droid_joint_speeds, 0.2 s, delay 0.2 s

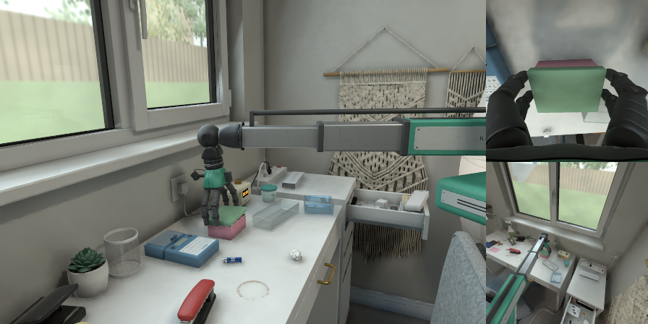R joints -61 196 196 -1 -97 106, 458 739 62, -4 -11 -99, 71 -70 5, 114, tips 18 -66 147, 18 65 147, -18 64 147, -18 -65 147. Torso joints 726. Camera -481 993 446, 92 -32 -22, -34 -94 -3

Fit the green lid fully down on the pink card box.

[0.01, -0.024, -0.024, 0.04, 0.16, -0.01, 0.12, 0.000, 0.000, 0.000, 0.000, 0.000, 0.000, 0.000, 0.000, 0.000, 0.000, 0.000, 0.000, 0.002]
